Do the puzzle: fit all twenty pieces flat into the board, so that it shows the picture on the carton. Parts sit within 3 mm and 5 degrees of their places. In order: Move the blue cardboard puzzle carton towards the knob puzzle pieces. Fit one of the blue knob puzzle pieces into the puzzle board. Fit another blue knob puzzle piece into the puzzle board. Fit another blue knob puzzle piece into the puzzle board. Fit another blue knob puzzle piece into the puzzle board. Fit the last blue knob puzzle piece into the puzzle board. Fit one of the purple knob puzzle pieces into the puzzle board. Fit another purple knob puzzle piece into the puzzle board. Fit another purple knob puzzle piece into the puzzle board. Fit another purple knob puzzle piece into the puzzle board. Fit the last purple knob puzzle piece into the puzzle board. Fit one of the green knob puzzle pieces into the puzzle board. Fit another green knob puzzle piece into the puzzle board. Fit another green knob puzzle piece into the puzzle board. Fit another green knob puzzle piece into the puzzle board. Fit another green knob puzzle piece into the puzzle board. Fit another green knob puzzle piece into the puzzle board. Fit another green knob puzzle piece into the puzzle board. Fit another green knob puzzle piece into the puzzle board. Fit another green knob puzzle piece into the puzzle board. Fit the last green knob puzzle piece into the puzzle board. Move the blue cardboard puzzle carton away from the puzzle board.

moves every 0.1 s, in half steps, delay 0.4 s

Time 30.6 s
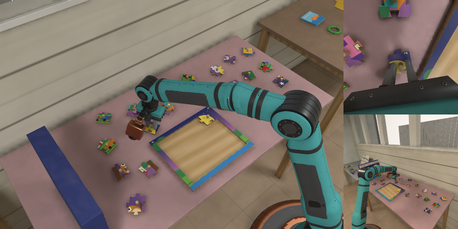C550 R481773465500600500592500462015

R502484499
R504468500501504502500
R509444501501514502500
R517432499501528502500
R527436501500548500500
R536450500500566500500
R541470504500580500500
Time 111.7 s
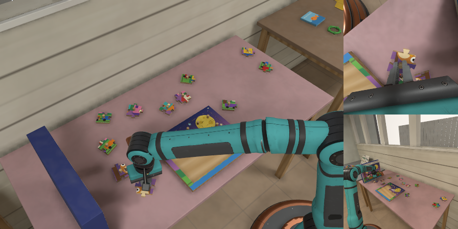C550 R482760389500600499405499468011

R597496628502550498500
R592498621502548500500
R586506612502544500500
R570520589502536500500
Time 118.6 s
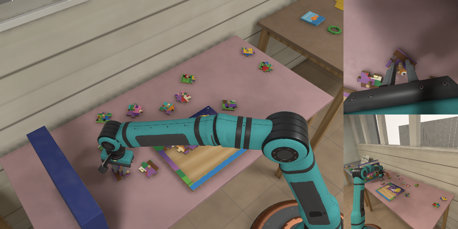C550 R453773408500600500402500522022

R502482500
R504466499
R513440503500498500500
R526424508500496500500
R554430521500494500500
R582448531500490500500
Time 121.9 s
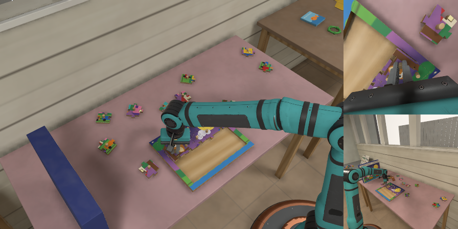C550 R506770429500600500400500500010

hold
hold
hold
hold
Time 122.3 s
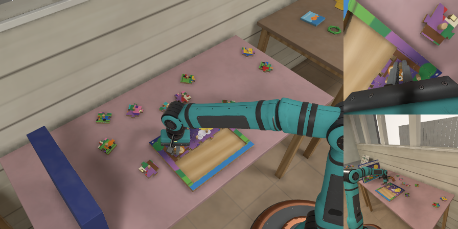C550 R506772429500600500400500500010

hold
R502498500500500500516
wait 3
R502496500
R502484500
R504472504500498500500
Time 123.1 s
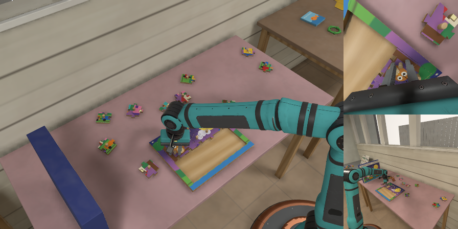C550 R506772429500600500400500500026

R516454522500494500500
R528444546500486500500
R547448580500478500500
R561460610500470502500
R574476631500464500500
R578486639500462500500
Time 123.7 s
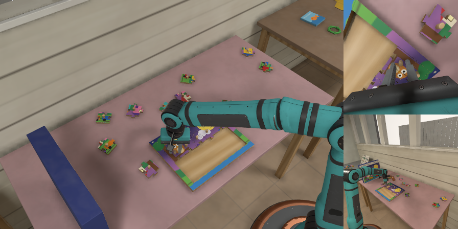C550 R507769430500600500400500499026

R581492642502460500500
R579494642502460500500
R581496641502460501500
R581496642503460499500
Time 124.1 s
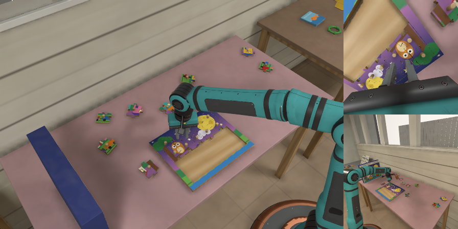C550 R515762446500600499401500484026

R582498643503460499500
R582498645503460499500
R583498644500460500500
R580498644500458500500
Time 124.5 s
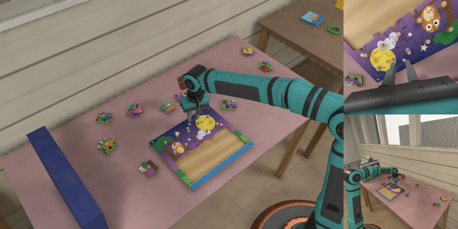C550 R528761469500600499407499462026

R580498643500458500500
R580500643503460500500
R582498645503460500500
R582498644503460500500
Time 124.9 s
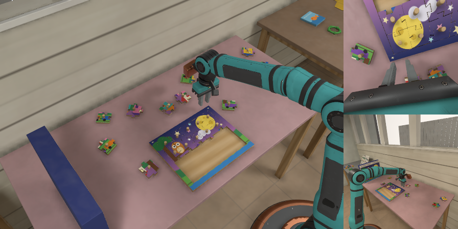C550 R541761492500600500418500442026

R581498644502460499500
R581498643502460499500
R580498644502460499500
R580498643502460499500
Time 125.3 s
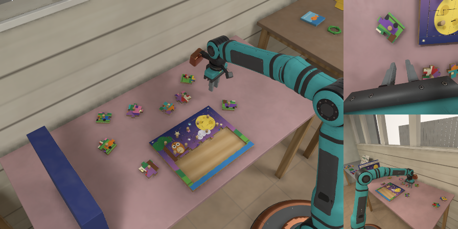C550 R554761516499600499434499425026

R581498645502460499500
R581500643502460499500
R579500643500458500500
R580500642500458500500
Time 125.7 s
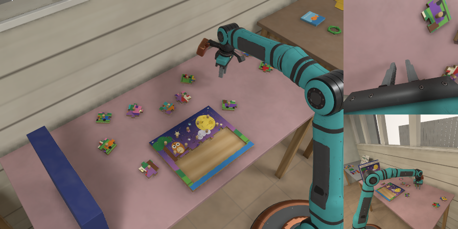C550 R567761540500600499453499412026

R580502642502460499500
R580508641502460500500
R574516631502464500500
R563524615502468498500
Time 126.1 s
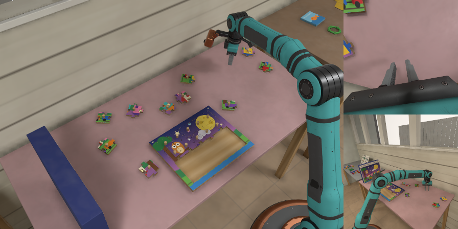C550 R580761564500600500475500403026

R548526585500476498500
R531522557502484498500
R518514529500490500500
hold
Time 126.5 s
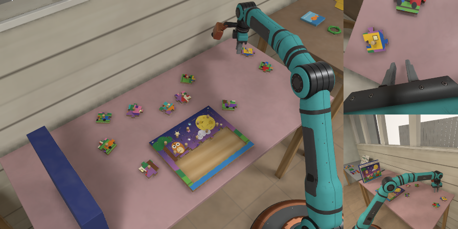C550 R593762587499600500498500400026

hold
hold
hold
hold
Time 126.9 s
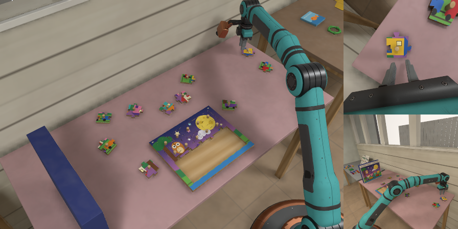C550 R600767599500600500509500400026

hold
R496496496
R494496495
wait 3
R510498497
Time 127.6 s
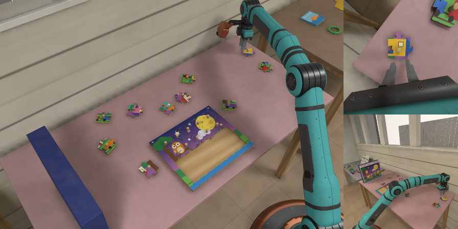C550 R600767600500600500510500401026

R522504496
R540514498
R550526499
R546530499
R534526500
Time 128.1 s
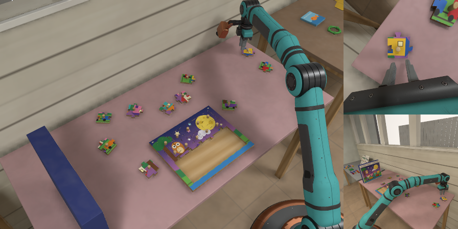C550 R600767600500600500510500401026

R518516498
hold
hold
R500498498502500500474
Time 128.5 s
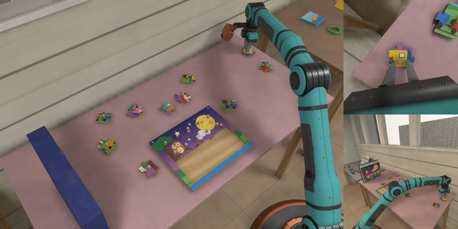C550 R607772600500600500510500401026

hold
hold
hold
hold
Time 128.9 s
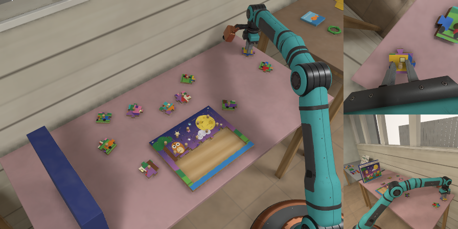C550 R609773600500600500510500401022

hold
R498484496
R499468494500502500500
R494446481500508500500
R488432463500516500500
R478434430500530500500
R468446402500544500500
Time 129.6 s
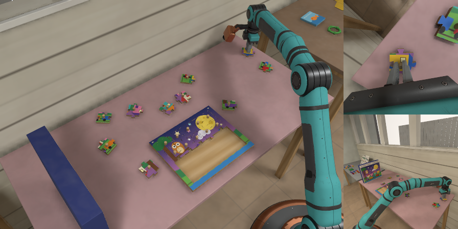C550 R609773600500600500510500401010

R461466377500556500500
R456480366500560500500
R456488358500562500500
R454492357500564500500
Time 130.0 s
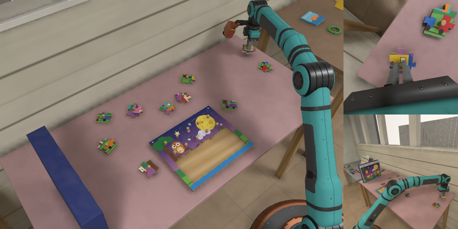C550 R607764595500600500503500400010

R455494357500564500500
R453494357500564500500
R456496358498564501500
R454496358498564501500
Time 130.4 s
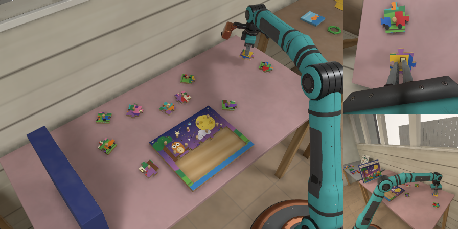C550 R601760575500600500470500405010

R456496358498564501500
R454496358500564500500
R455496359500562500500
R455496360500562500500
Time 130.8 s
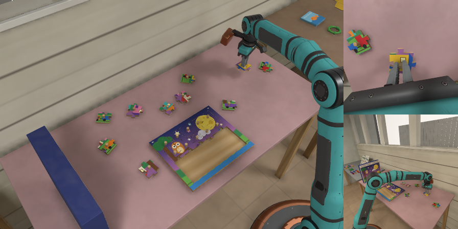C550 R593760551500600501438500422010

R455496358500562500500
R456496360500564500500
R457496361497564501500
R456496362498562501500
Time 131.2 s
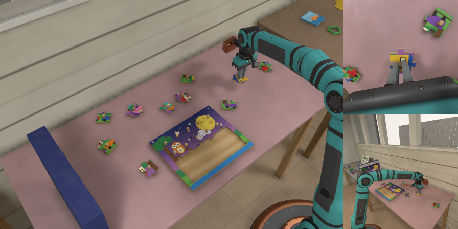C550 R586760529500600501414500449010

R456496363498562502500
R456496362500562500500
R458498362500562500500
R458498364500562500500
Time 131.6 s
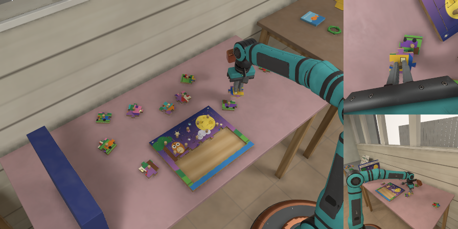C550 R579760506500600501401500483010

R457502366498562500500
R460508370498560501500
R466522386498552501500
R473536409498540501500
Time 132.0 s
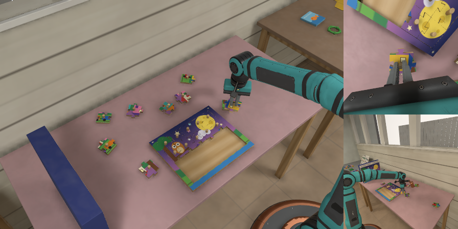C550 R571760483500600501402500519010

R481542441498526501500
R490540468
R497526485
hold
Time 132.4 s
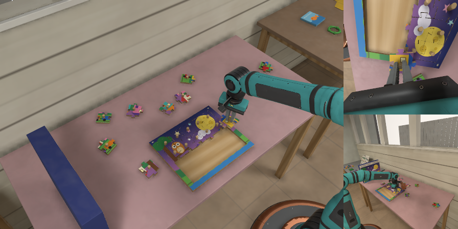C550 R565761462500600501414500551010

hold
hold
hold
hold
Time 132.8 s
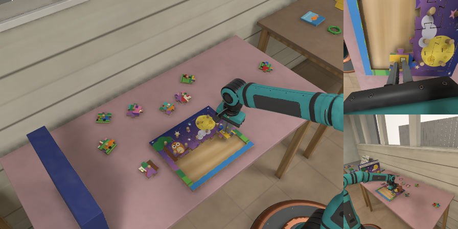C550 R562768454500600500420500560010

R503498500
R504500502
hold
hold
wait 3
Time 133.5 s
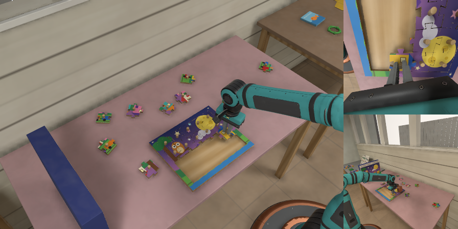C550 R562769454500600500420500560010

hold
R502500499
R502504499
R502508499
R502512499
R502512499
R502512499
R502510499
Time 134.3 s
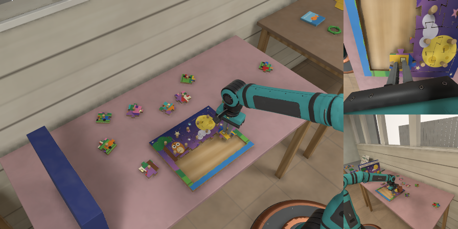C550 R562769455500600500420500560010

hold
R502498499
hold
hold
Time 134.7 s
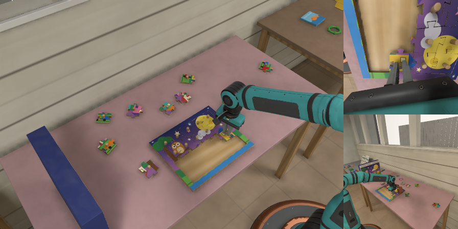C550 R562771455500600500420500560010

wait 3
R502498499500500500516
hold
hold
R500490500
R500478500
R494460505
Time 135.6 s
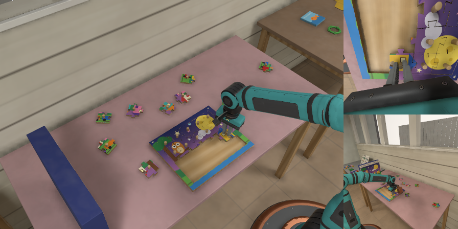C550 R562772455500600500420500560023

R486444511
R465442527
R443454544
R418472565
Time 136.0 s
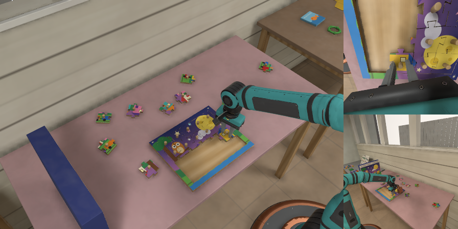C550 R562771455500600500420500560026

R396488581
R383494591
R379498595
R377498596
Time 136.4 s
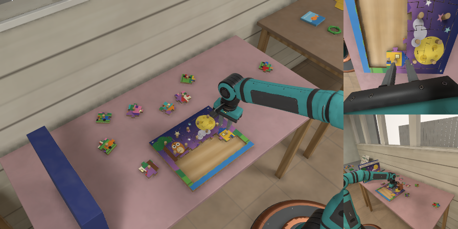C550 R558762458500600500420500560026

R378498597
R378498597
R378500597
R388508590
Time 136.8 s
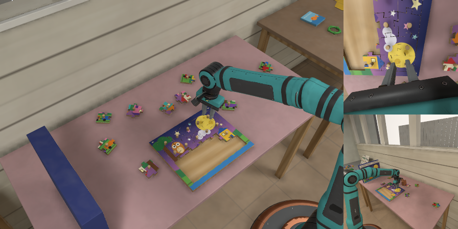C550 R540761472501600500420501560026

R401520578
R428528557
R454530535
R478522517
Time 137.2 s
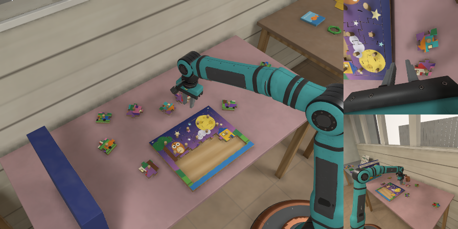C550 R519761489501600500420501560026

R492512506
hold
hold
hold
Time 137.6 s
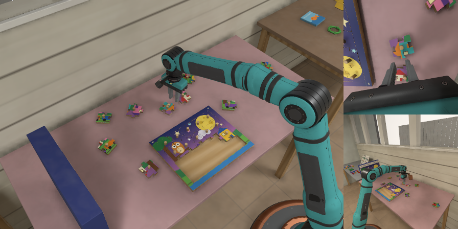C550 R505765500501600500420501560026

R495500494
R488504484
R477514470
R471524462
R475528464
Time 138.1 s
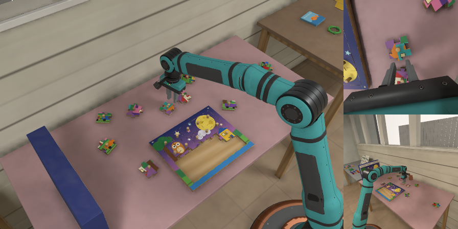C550 R504767500500600500420500560026

R481526472
R492516483
hold
hold
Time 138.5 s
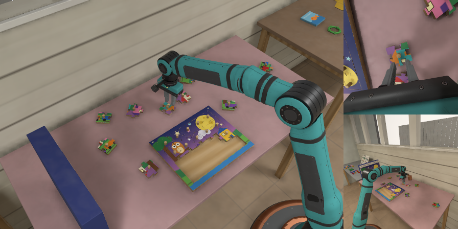C550 R501769497500600500420500560026

R502496499500500500474
hold
hold
hold
